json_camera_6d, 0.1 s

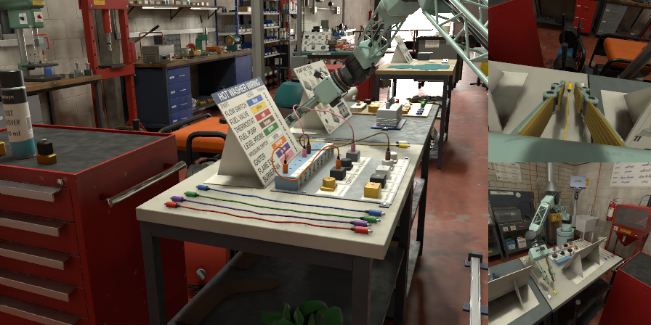R 177 -162 1886, -69 54 48, 41 -26 88, 26. Base. Camera 1315, -3 -96 -28
{"arm": {"position": [0.177, -0.162, 1.886], "rotation": [-0.596, -0.802, 0.039, 0.407, -0.260, 0.876], "gripper": 0.026}, "base": [0.000, 0.000, 0.000]}

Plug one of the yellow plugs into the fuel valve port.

{"arm": {"position": [0.164, -0.151, 1.895], "rotation": [-0.590, -0.806, 0.035, 0.413, -0.264, 0.871], "gripper": 0.026}, "base": [0.000, 0.000, 0.000]}
